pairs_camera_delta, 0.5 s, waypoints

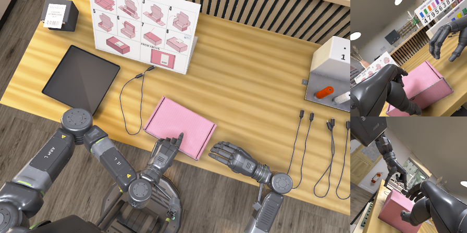R 146 143 850, -68 -21 70, -56 -46 -69, 37, tips 15 21 124, 21 73 125, 4 73 125, -12 73 122, -28 75 109. L -1 111 848, 22 -16 96, -44 86 25, 64, tips 15 7 124, 15 -99 126, 6 -44 74, -10 -40 66, -21 -39 60. Base. Camera 1823, -1 -23 -97

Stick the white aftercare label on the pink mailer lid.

R: position x=-5 y=-5 z=-43 rotation rx=-0.8 ry=+19.3 rz=-0.3 grip=-17 thumb thumb_x=+0 thumb_y=+9 thumb_z=+0 index index_x=+0 index_y=-11 index_z=+0 middle middle_x=-1 middle_y=-10 middle_z=+0 ring ring_x=+0 ring_y=-11 ring_z=+0 little little_x=+0 little_y=-11 little_z=+0 | L: position x=-63 y=-55 z=-24 rotation rx=+9.7 ry=+9.4 rz=-4.8 grip=-35 thumb thumb_x=+0 thumb_y=-26 thumb_z=+0 index index_x=-1 index_y=+22 index_z=+0 middle middle_x=+0 middle_y=+0 middle_z=+0 ring ring_x=+0 ring_y=+0 ring_z=+0 little little_x=+0 little_y=+0 little_z=-1 | base forward=+0 left=+0 turn_left=+0.0
